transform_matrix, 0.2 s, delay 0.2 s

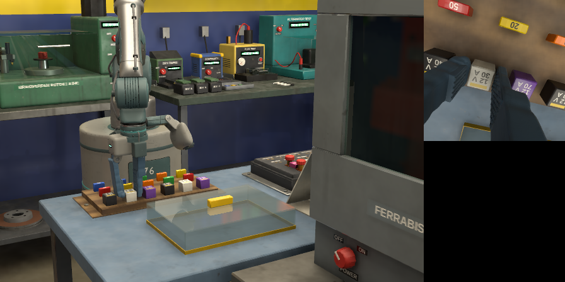R 518 -194 36, -1 0 -100, 1 100 0, 31. Base. Camera 1811 -702 499, -85 48 -24, 49 87 0
matrix: -1.000 0.005 -0.006 0.518 0.005 1.000 0.002 -0.194 0.006 0.002 -1.000 0.036; gripper: 0.031
base: 0.000 0.000 0.000

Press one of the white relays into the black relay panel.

matrix: -1.000 0.005 -0.007 0.518 0.005 1.000 0.003 -0.195 0.007 0.003 -1.000 0.026; gripper: 0.000
